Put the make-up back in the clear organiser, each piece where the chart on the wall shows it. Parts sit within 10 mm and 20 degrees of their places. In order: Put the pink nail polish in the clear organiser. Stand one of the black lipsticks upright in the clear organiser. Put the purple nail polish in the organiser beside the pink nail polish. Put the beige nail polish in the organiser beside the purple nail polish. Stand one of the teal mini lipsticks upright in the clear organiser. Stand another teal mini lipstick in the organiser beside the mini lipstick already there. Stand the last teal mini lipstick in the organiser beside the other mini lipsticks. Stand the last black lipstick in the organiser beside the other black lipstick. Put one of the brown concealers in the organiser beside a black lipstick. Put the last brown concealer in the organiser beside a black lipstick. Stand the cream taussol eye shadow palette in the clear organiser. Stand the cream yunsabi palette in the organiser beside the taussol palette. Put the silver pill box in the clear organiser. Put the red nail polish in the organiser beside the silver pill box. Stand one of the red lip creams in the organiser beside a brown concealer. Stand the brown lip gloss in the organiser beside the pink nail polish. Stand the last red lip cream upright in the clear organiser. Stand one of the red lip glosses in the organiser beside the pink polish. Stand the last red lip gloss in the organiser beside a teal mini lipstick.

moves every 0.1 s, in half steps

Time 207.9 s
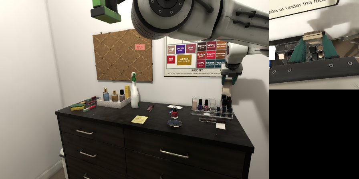C513 R640546455524583551590500457042e603496346

R500520500
R500510500
R500506500500500500517
R498502499
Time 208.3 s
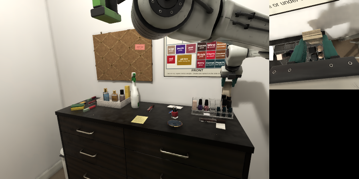C513 R640550455524583551590500457042e603497346

hold
hold
R500498500
hold
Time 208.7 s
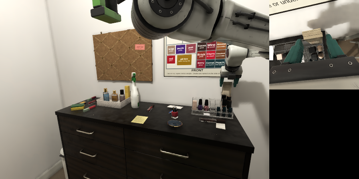C513 R640550455524583551590500457059e603497346

hold
hold
R495476493
R490452487500498500500
R479436482496488502500
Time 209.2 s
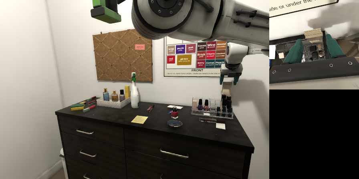C513 R639545454524583551590500457059e603495344

R460438482491476505509
R426444482485462506500
R398454482483454504500
R381466486482454503500
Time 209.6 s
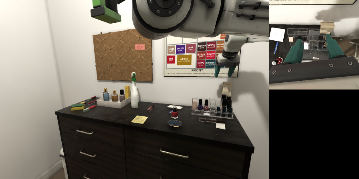C513 R628534450512587548597500476059e605488341

R374478491482456503500e500488513
R372488494483460501500e499492517
R372494494486462501500
R375498494486466498500
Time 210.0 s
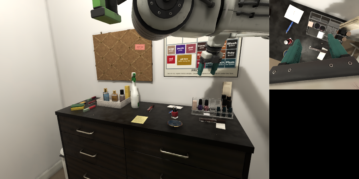C513 R599530448497593538599500510068e605485344

R373500496486468498500
R375504497487470500500
R376506498488470498500
R376508498490472497500
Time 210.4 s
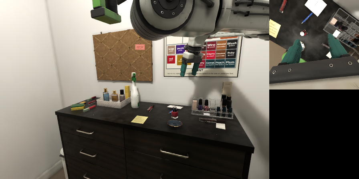C513 R575530447491595529595500530068e603482353

R376510498490474497500
R378512499490474497500
R379514501491476498500
R381516499493476496500
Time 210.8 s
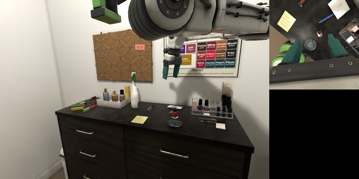C513 R546533447489598519587500550068e598481367

R381518499493478496500
R379518501494478495500e449508585
R381520502494478495500e444508586
R381522502494480495500
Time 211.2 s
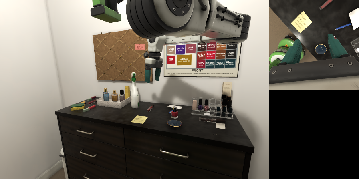C513 R520537447491599512577500563068e588481385

R382524500494480495500
R382524500495480496500
R384530502495482496500
R385534503495482496500
